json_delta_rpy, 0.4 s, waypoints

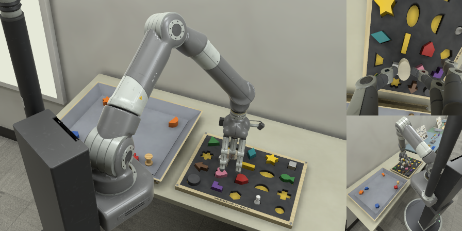R 605 -15 895, -3 -2 -100, -79 -61 4, 30, tips 0 -28 176, 30 101 174, 0 25 178, -30 101 174. Base. Camera -369 -734 2042, 52 57 -64, 75 -66 2

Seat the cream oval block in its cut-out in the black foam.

{"arm": {"position": {"x": 61.4, "y": -107.5, "z": -6.8}, "rotation": {"roll": -0.1, "pitch": -0.1, "yaw": -10.2}, "grip": 0.10, "thumb": {"thumb_x": 0.0, "thumb_y": 5.7, "thumb_z": -1.6}, "index": {"index_x": 0.0, "index_y": 0.4, "index_z": -0.6}, "middle": {"middle_x": 0.0, "middle_y": -8.3, "middle_z": -2.4}, "ring": {"ring_x": 0.0, "ring_y": 0.3, "ring_z": -0.1}}}
